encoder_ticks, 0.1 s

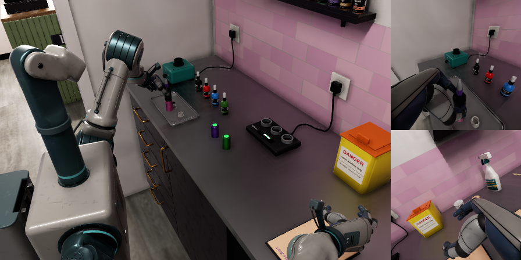R joints 116 64 58 107 42 17 -54, 657 -149 159, 37 83 -42, 91 -41 0, 60, tips 15 10 122, 24 85 123, 7 85 123, -8 31 78, -18 32 70. L joints 151 13 -71 113 114 -34 -42, 349 676 124, 58 -2 -82, -2 -100 0, 11, tips 16 -22 122, 16 -63 122, 7 -33 70, -8 -29 64, -17 -31 57. Torso joints 780. Camera 218 -593 798, 16 80 -58, 97 -23 -6
3367,2777,2712,3264,2525,2244,1431,60,15,10,122,24,85,123,7,85,123,-8,31,78,-18,32,70,3770,2191,1242,3329,3348,1657,1566,11,16,-22,122,16,-63,122,7,-33,70,-8,-29,64,-17,-31,57,780

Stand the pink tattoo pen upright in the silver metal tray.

3368,2778,2712,3264,2526,2243,1430,61,15,9,122,24,84,123,7,85,122,-9,31,78,-18,32,70,3770,2190,1242,3330,3349,1658,1565,0,17,-32,120,17,-53,120,7,-33,70,-8,-30,63,-16,-31,58,780
